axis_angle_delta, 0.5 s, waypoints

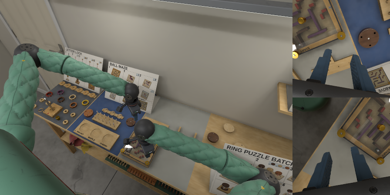R 464 -10 191, 0 0 -100, 65 76 0, 34. L 631 159 190, 0 0 -100, 58 81 0, 34. Base. Camera 148 -209 989, 59 34 -73, 47 -88 -4

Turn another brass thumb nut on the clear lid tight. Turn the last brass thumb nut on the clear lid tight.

done
